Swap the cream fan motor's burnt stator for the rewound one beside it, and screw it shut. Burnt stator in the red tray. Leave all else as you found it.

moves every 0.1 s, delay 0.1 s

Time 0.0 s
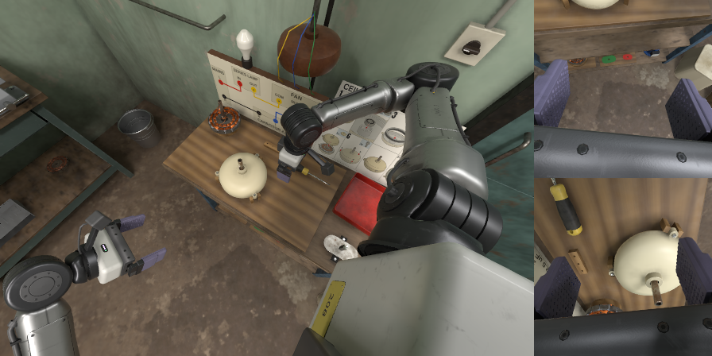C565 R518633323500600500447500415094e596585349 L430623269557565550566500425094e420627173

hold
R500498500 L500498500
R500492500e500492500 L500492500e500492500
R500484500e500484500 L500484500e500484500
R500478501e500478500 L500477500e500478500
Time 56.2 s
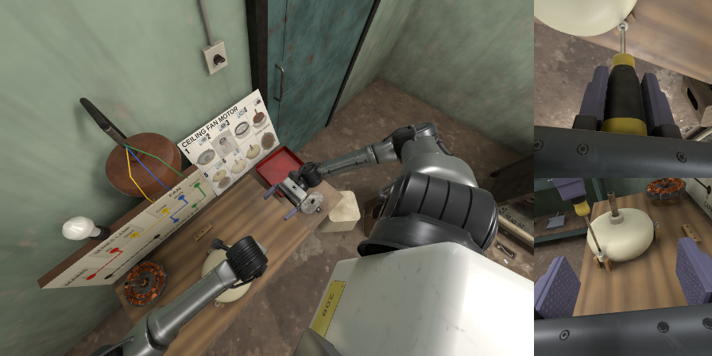C565 R509669301428509432431500573094e607616333 L491666257499600500564500577029e430622203

L499499499500558500500e490475513
L500499500500557500500
L500500500500558500500
L500500500500559500500
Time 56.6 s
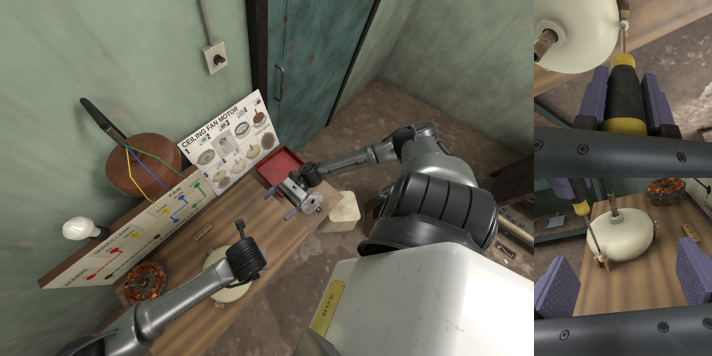C565 R509669301428509432431500573094e607616333 L491666257500600500600500502029e425611209

L500499500499559500500
L500499500499560500500
L499500501500560500500
L499500501500559499500
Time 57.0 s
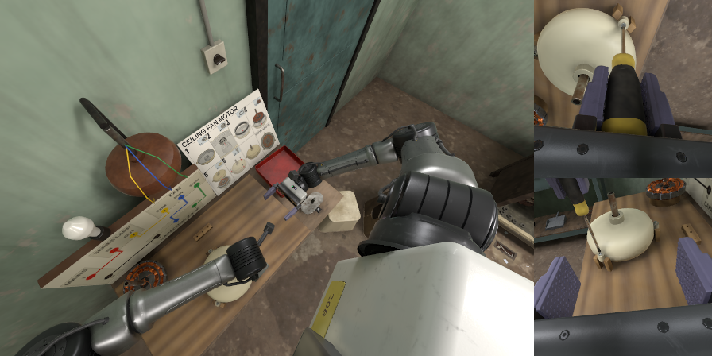C565 R509669301428509432431500573094e607616333 L491666257499600500566500425029e423600216

L499500500500559500500
L500499500500560500500
L500499501500560500500e506471518
L500499501499559500500
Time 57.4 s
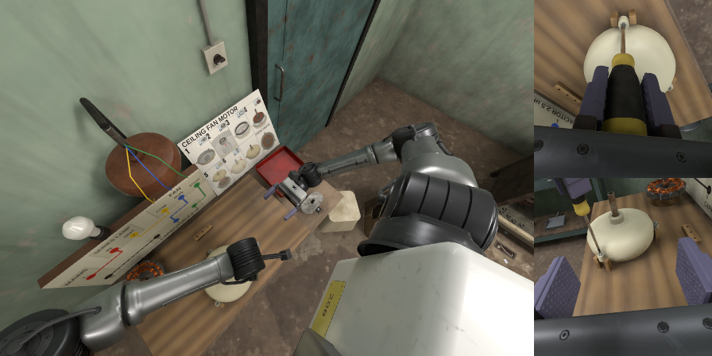C565 R509669301428509432431500573094e608616333 L490666257500600500485500401029e424589222

L500500501499560500500
L500500500500560500500
L500499500500560500500
L500500500500557500500
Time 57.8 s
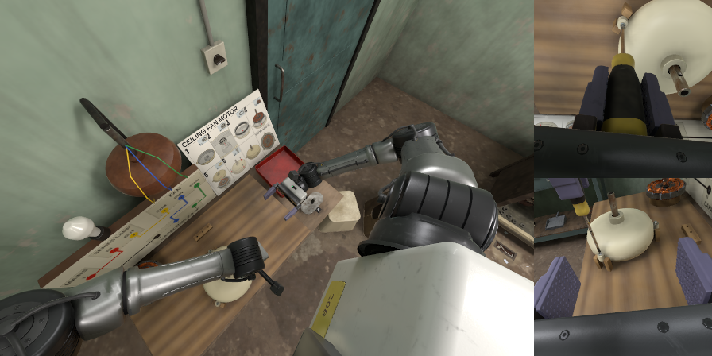C565 R509669301428509432431500573094e607616333 L491666257500600500415500447029e427578229

L500504501500538500500
L500507500500515500500e502506501
L500506499
hold
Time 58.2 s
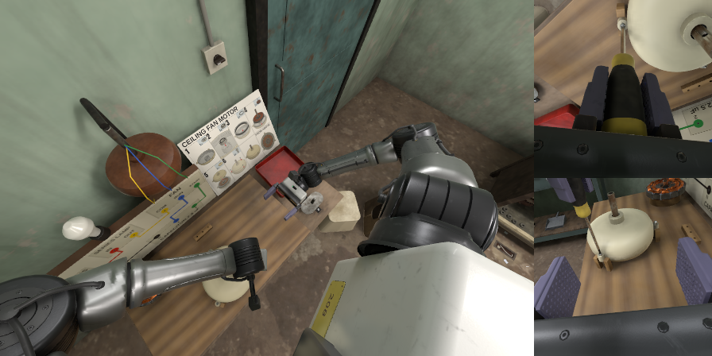C565 R509669301428509432431500573094e607616333 L491668258500600500400500500029e429574232

hold
hold
L500502500500476501500
L500502500500451501500
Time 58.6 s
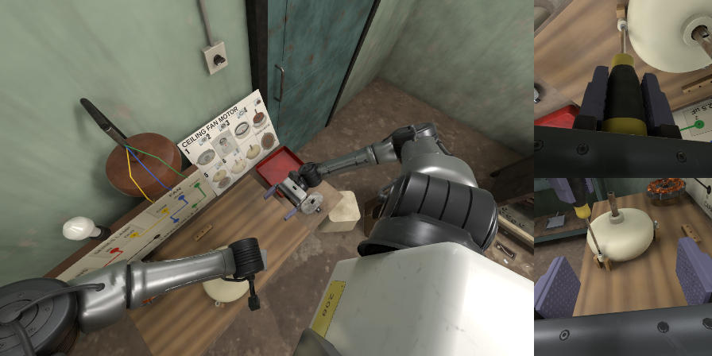C564 R508671301427509433432500574094e607618331 L489670258500600500400500502029e427576233

L499502500500440500500
L499502499500440500500
L499502499500440500500
L500502499500439500500
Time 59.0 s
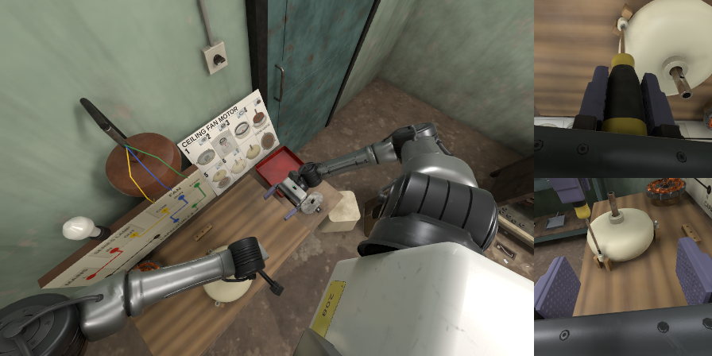C564 R508671301427509433432500574094e607617331 L489669258500600500426500432029e423586227

L499502499500439500500e496527483
L500502499501439500500
L500502500501439500500
L500502500500438500500
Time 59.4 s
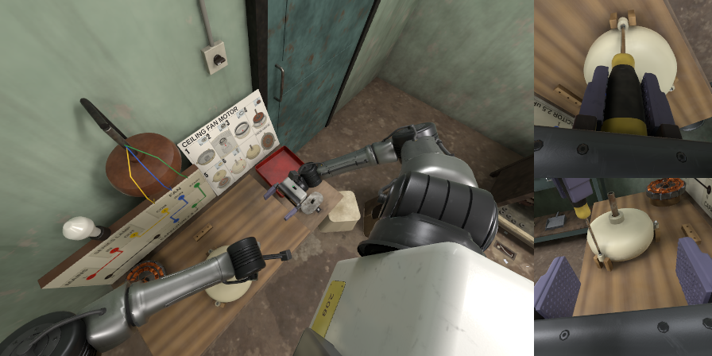C564 R508671301427509433432500574094e607617331 L489669257500600500504500400029e422597220

L500502500500438500500
L500502500501439500500
R500500500 L500502500501440500500e505528483
L500502500501439500500
